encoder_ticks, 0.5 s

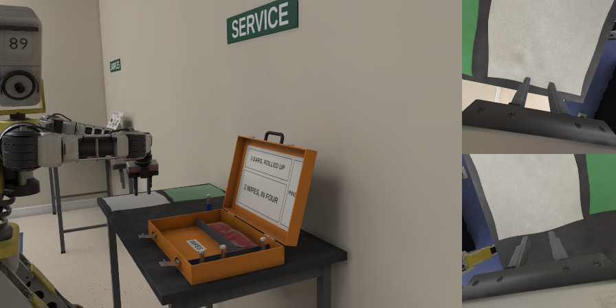R joints 86 -13 -93 60 -88 71 -15, 436 190 65, 0 27 -96, 100 -4 -1, 38. L joints 95 73 -108 87 -76 75 -79, 432 415 45, 0 -20 -98, -100 -1 0, 36. Torso joints 355. Base. Camera 64 -1391 450, 42 89 -16, 90 -43 -3
3027,1901,985,2736,1050,2854,1875,38,3129,2883,824,3038,1184,2900,1145,36,355,0,0,2048

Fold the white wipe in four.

2973,1843,956,2644,1031,2815,1819,38,3091,2871,817,3022,1183,2858,1131,39,355,0,0,2048
